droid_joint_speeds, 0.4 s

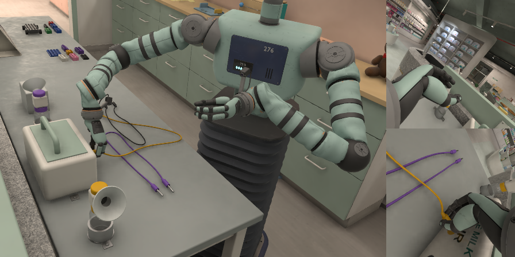R joints 25 62 -25 96 96 -85 -20, 451 -370 49, 1 -35 -94, 41 85 -32, 13, tips 16 25 104, 18 51 105, 3 50 104. L joints 48 34 -55 131 140 81 -53, 446 -35 314, 45 -89 -8, -89 -44 -6, 26, tips 13 -20 104, 18 -58 105, 3 -59 105. Torso joints 315. Base. Camera 1175 250 708, -80 -32 -51, -43 90 11

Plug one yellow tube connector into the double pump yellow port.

[-0.44, -0.03, 0.21, 0.53, -0.90, 0.41, -0.07, 0.75, -0.005, -0.007, 0.001, -0.003, 0.010, 0.003, 0.000, 0.009, 0.002, 0.00, 0.00, 0.00, 0.00, 0.01, 0.00, 0.00, 0.68, 0.000, 0.000, 0.000, 0.000, 0.000, 0.000, 0.000, 0.000, 0.000, -0.001, 0.000, 0.000, 0.000]
